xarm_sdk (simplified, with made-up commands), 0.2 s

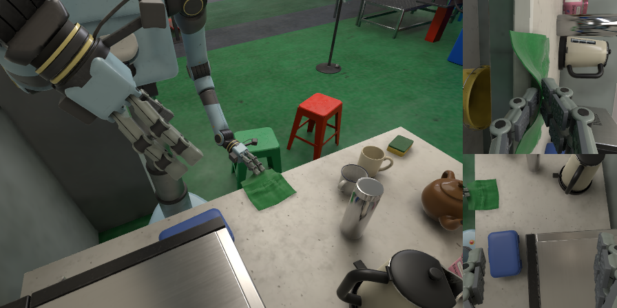R 643 40 543, 6 53 -85, 100 -2 6, 104. L 307 345 18, 94 27 -21, 21 0 98, 2. Camera 939 10 768, -70 25 -67, 39 92 -7
right.set_servo_cartesian([642.8, 39.5, 543.1, 176.1, -32.1, 91.0])
right.set_gripper_position(850)
left.set_servo_cartesian([307.0, 345.1, 18.1, 102.0, -3.1, 105.1])
left.set_gripper_position(19)

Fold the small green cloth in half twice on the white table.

right.set_servo_cartesian([642.6, 39.2, 543.2, 176.1, -32.1, 91.0])
right.set_gripper_position(845)
left.set_servo_cartesian([312.2, 345.8, 31.4, 108.4, -4.9, 105.0])
left.set_gripper_position(0)
